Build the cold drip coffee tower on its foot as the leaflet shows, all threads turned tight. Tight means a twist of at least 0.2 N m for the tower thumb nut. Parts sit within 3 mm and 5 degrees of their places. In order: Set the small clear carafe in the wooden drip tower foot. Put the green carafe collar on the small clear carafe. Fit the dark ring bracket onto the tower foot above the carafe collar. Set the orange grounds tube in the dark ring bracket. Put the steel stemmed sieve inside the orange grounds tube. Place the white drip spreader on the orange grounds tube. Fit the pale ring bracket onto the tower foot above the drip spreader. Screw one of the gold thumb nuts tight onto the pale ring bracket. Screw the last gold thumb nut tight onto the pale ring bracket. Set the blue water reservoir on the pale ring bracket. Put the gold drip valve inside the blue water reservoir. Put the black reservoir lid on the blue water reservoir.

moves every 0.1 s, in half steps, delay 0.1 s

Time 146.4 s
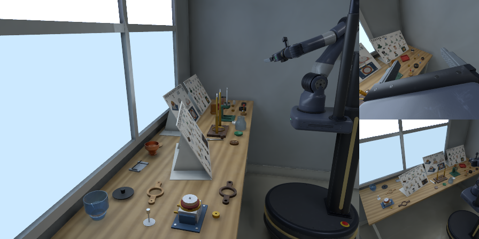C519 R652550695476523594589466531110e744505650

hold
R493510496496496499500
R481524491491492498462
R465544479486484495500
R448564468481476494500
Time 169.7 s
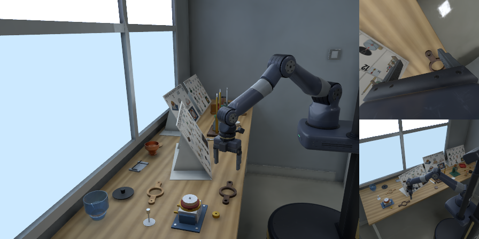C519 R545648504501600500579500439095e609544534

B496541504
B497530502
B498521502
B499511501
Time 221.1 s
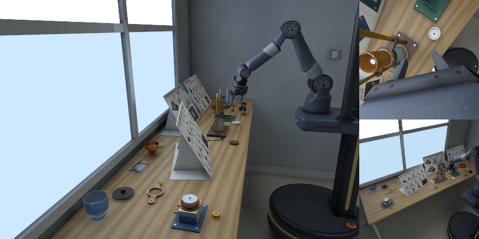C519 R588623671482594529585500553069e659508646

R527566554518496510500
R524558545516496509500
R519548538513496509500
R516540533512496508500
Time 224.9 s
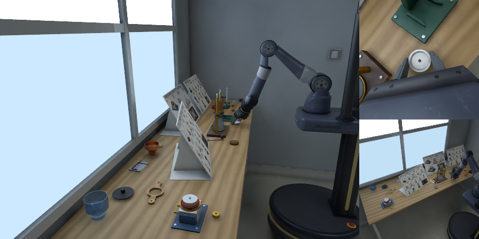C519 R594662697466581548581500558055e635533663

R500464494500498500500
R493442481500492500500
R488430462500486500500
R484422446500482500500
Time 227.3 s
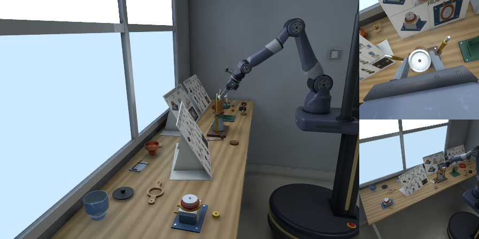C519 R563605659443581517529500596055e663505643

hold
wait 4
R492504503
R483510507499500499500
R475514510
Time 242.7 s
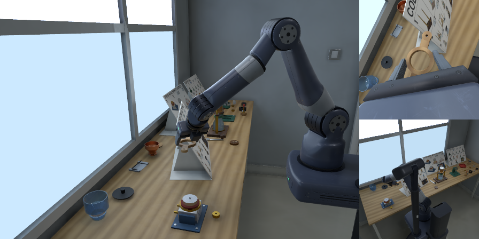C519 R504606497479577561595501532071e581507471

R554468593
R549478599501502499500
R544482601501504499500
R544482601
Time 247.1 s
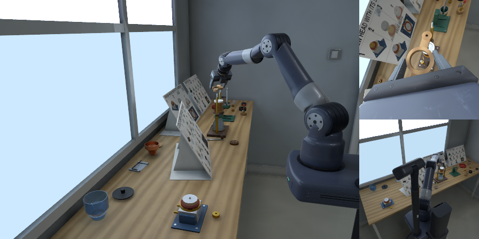C519 R553586646486576563597500523071e599522536

R512506532
R517512553
R518514564
R518516558
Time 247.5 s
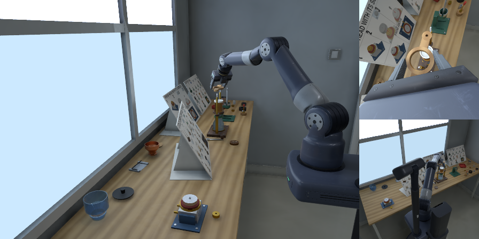C519 R555588654486577563597500523071e599530544

R513514543
R509514524501500501500
R505512507
R501506499
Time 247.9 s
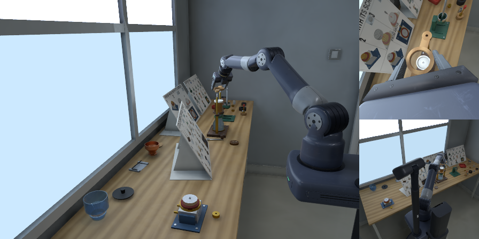C519 R557592663485576563597500523071e599537549

hold
hold
hold
R500504497
R500512497
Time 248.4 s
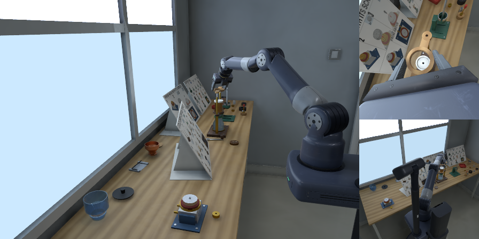C519 R557593663485576563597500523071e599537549

R500520497499500499500
R500524497
R500522497
R501516499
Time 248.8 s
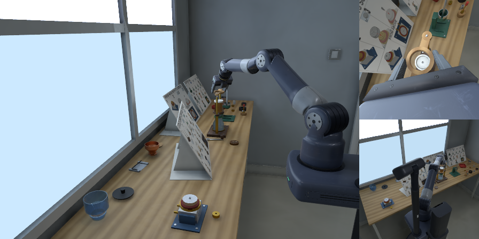C519 R557598663486577562597500523071e599539549

hold
hold
R501500496500500500513
R501498496
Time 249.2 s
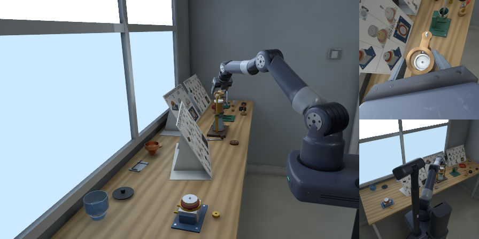C519 R557599663486577563597500523072e599539549

R501494499
hold
hold
hold
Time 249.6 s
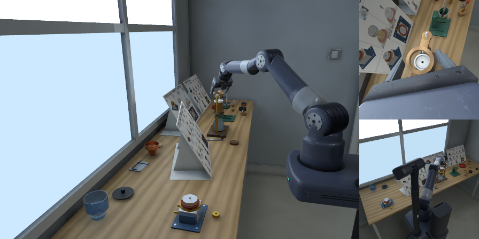C519 R557599663486577563597500523084e599539549

R501482487
R501470472
R495472439
R487486412500500500466
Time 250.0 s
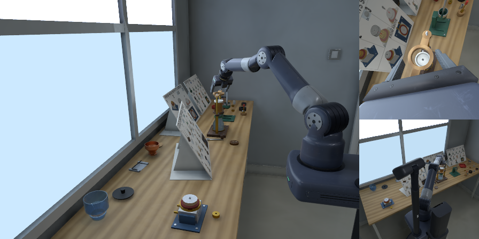C519 R557595656486577563597500523084e599531544

R482492393
R482498391
R482502388497498500500
R482506388497496500500
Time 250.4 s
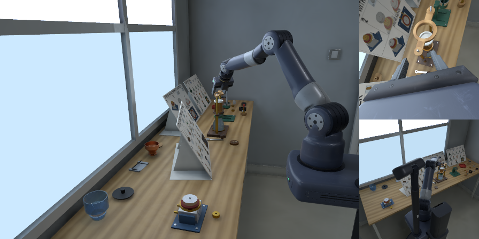C519 R553594633485577562597500523052e600516529

R480510389496494499500
R480516386493490499500
R480522389491488498500
R480528389490486496500
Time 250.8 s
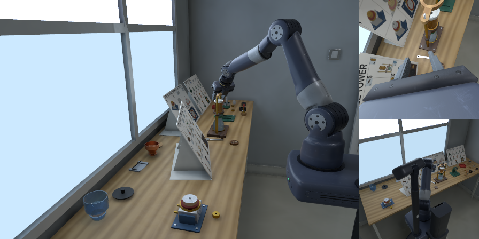C519 R550597612482579559596500528050e601509519

R479532391487482497500
R481534392486482495500
R479534394487482494500
R479536394488480495500
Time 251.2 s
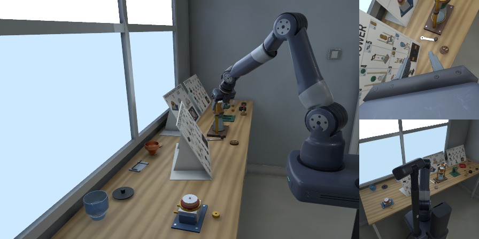C519 R545604588478584550592500540050e602504509

R481536392488480495500
R482534393487480494500
R480536389487480494500
R481536392488482492500
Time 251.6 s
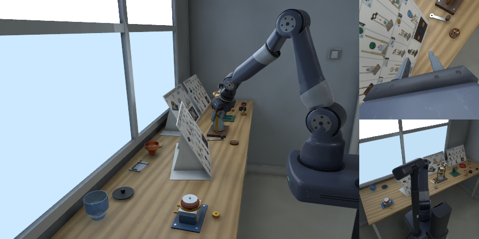C519 R541612565476589539585500553050e602502502

R482536393488482492500
R483536392488480492500
R483534392490480494500
R482534393490480494500
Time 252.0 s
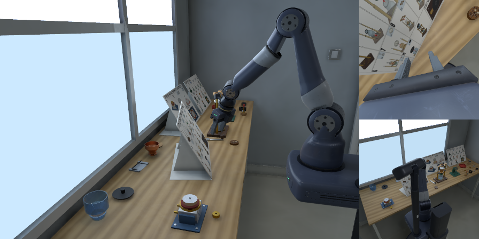C519 R537621538476593528575499566050e598501495

R481536395488482492500
R484536395490482491500
R482534393490480491500
R484534395490480491500
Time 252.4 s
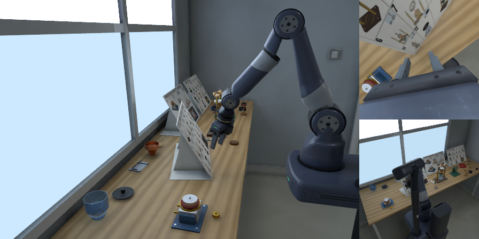C519 R534628517479596519566499575050e593502491

R484534395491482489500
R484534395492482491500
R484534395492480491500
R484536395491480489500
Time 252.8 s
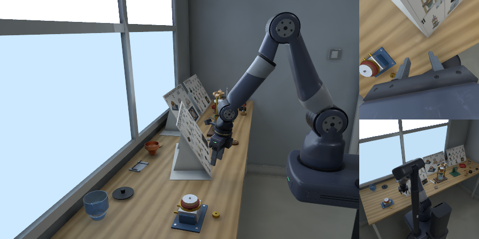C519 R530636491485598511553499585050e583506481

R481534395491480489500
R481534395492482491500
R482534393494482489500
R484534398494482489500
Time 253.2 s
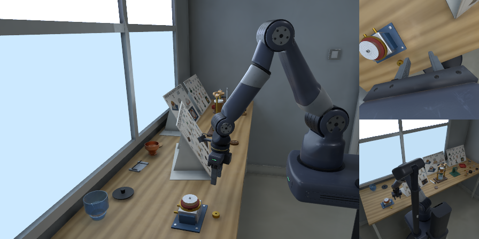C519 R527644468493600504541499591050e574512471

R486530407494482489500
R487524421495486490500
R489518440495490493500
R493512462497492497500
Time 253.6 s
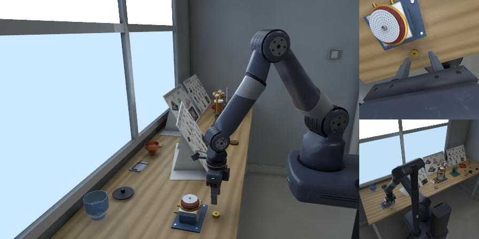C519 R524650450500600501530499595050e568519461

R497506482
hold
hold
hold
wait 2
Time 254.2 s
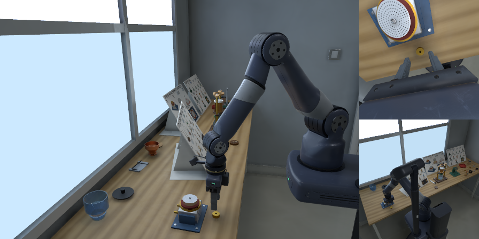C519 R524650448500600500529500596050e567520460

R502498504
hold
R502498504
hold
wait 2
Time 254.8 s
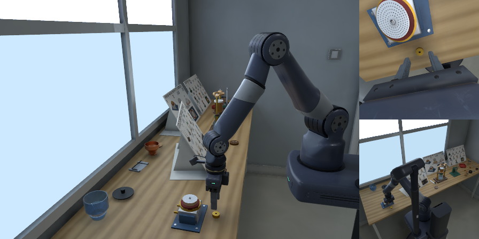C519 R524650448500600500529500596050e567520460

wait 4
R504518501499500499500
R506536500
R504546501
R504546501
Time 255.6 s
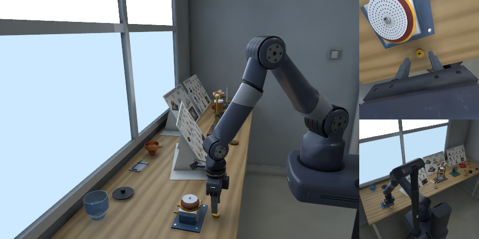C519 R524657448501600500529500596050e563524460

R504540501
R504528501
R501514501
R501504501
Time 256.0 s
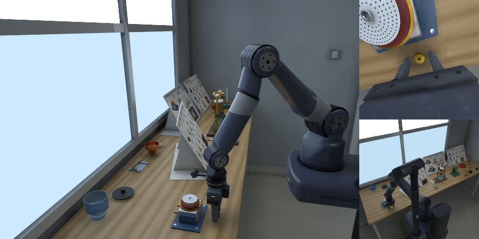C519 R525664448501600500529500596050e559529458

hold
hold
R501498501500500500460
R501498501500500500460
R501498501500500500460
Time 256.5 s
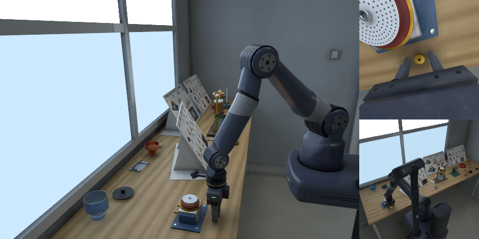C519 R525664448501600500529500596040e559529458

R501498501500500500460
hold
hold
hold
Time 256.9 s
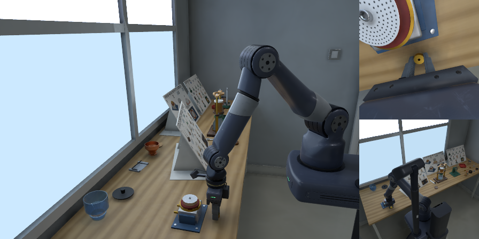C519 R525664448501600500529500596025e559529458

hold
R501486501
R501470501
R501452501
R503442503
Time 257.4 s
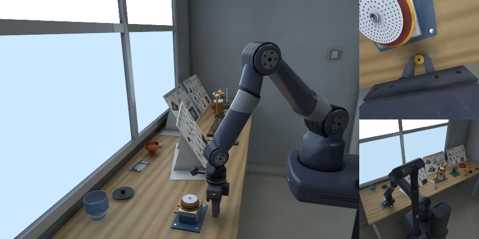C519 R525660448501600500529500596025e561526459

R501440501
R501444501
R501458501
R501472501
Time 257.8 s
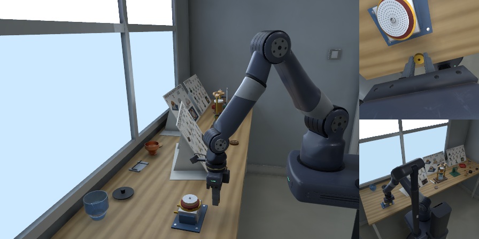C519 R525647448500600500529500596025e568518461

R501486501
R501494501
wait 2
B500499500
B500494500
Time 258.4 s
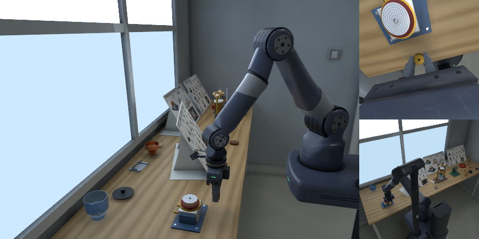C519 R525645448501600500529500596025e570516462

B500488500
B500481500
B500475500
B501469500
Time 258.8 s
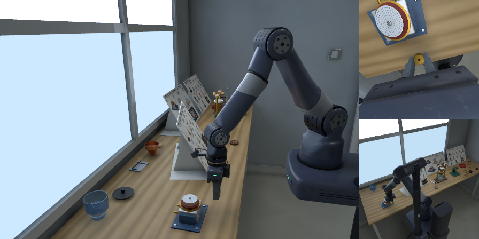C519 R527645454501600500529500596025e573516469

B501463500
B500458500
B500453500
B501448500
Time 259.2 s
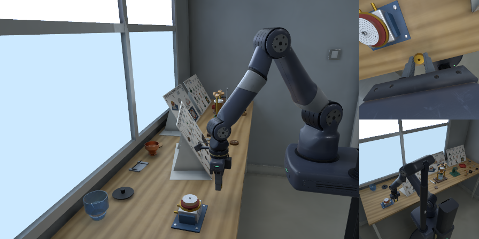C519 R531645468501600500529500596025e576516481

B501443501
B501440501
B500436500
B500432500
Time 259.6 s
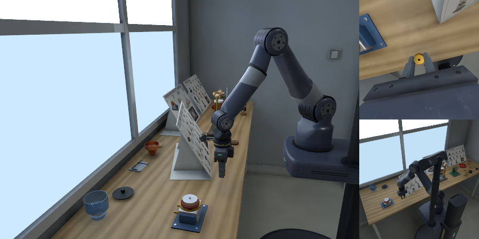C519 R539645494501600500528500596025e585516511

B501430500
R501498501 B501430500
B501428500
B501427500
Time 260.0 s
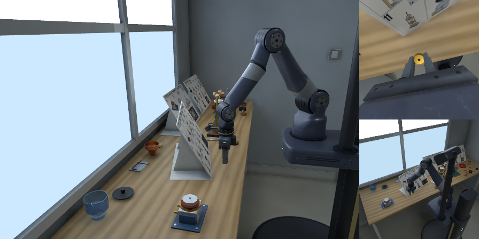C519 R547645523501600500528500596025e594516540

B501426500
B500428500
B500429501
B501430501
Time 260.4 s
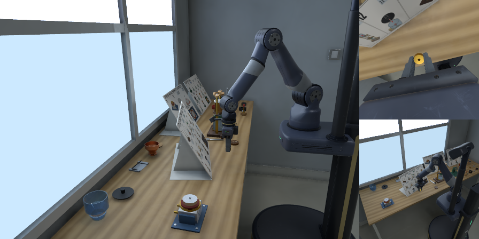C519 R556645554501600500528500596025e603516571

B501433500
B501435500
B501439500
B501442500
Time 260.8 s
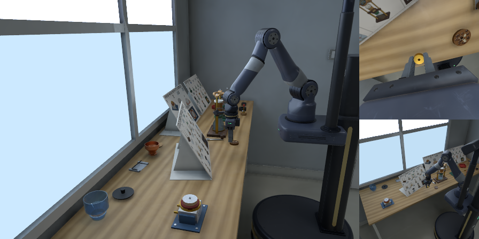C519 R565645582501600500528500596025e611516598

B500447500
B500452500
B501457500
B501462500
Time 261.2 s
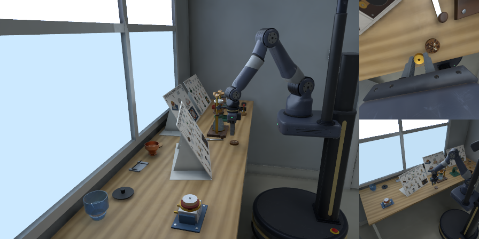C519 R571645601501600500528500596025e616516615

B500468500
B500473500
B500479501
B500485501
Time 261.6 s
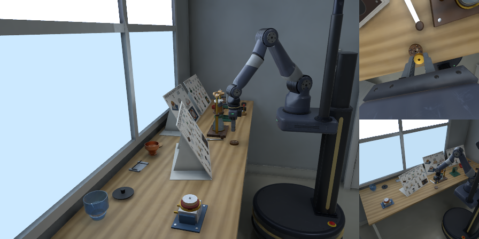C519 R575645616501600500528500596025e621516631

B500492500
hold
hold
hold
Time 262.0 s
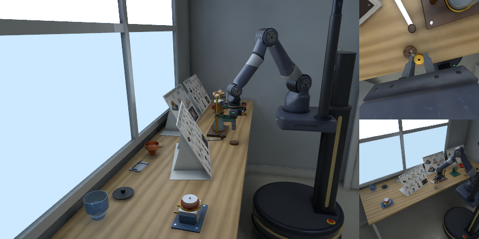C519 R576645619501600500528500596025e621516633

hold
R500482506500502500500
R499464510500506500500
R500440516500510500500
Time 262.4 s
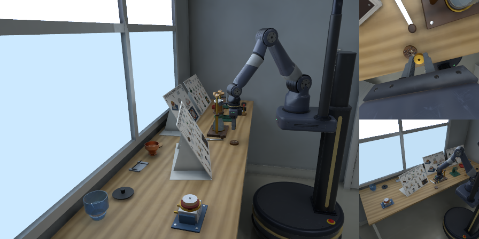C519 R576643620501600500529500596025e623514634

R498420520500512500500
R497406521500514500500
R497404524500516500500
R496404531500518500500
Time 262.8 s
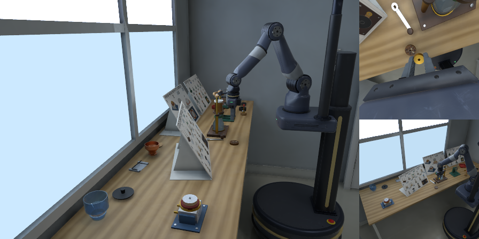C519 R575625623500600500538500592025e635506638

R494406540500518500500
R492414549500518500500
R490420560500518500500
R489432570501518499500
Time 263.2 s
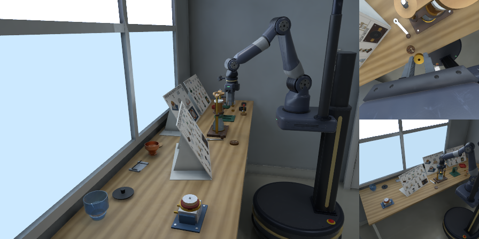C519 R573607631500600499549500587025e643502643

R487442582503520500500
R486454589501520501500
R484466593500518500500
R483476597500516500500
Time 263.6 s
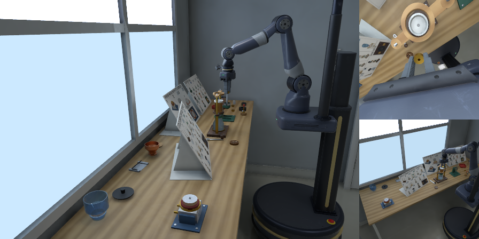C519 R570594650500600500563500578025e646500650

R482484596500516500500
R484490585501514501500
R487492572503512500500
R493494553501508499500
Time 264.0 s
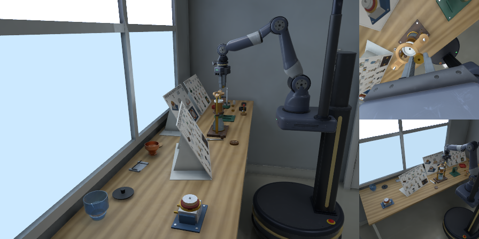C519 R566591668500600499570500571025e643501655

R495494536500504500500
hold
R502498504501502501500
hold
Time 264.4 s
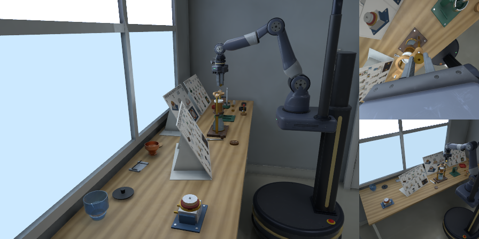C519 R564590676500600500573500568025e642503658

hold
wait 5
R500506500
R500512500499500501500
R503514500
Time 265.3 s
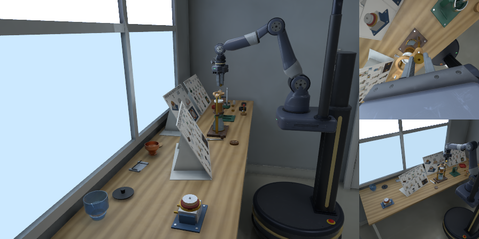C519 R564591676500600500574500568025e641503658

R503512500
R503508500
hold
hold
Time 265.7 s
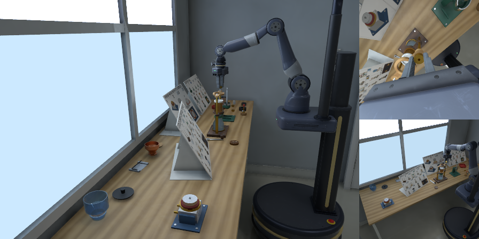C519 R564593676500600500574500568025e641503658

hold
R501502501
R501506501
R501510501
R501510501
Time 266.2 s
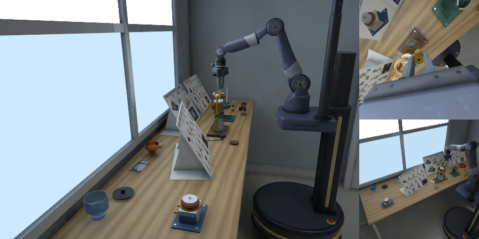C519 R564594676499600500574501568025e640503658

R503508500
R503506500
R501504501
hold
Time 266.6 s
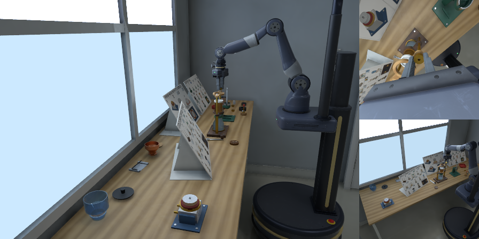C519 R564596676500600500574500568025e640504658

hold
R501502501499522501500
R501502501499550501500
R501502501500576500500
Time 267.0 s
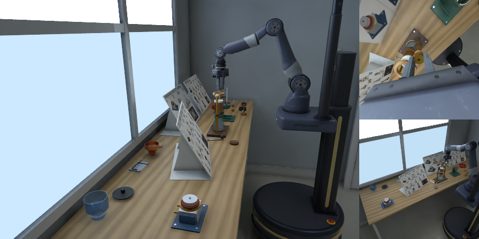C519 R564596676499600500584501554025e640503658

R501502501500594500500
R501502501500604500500
R501502501500604500500
R501502501500604500500
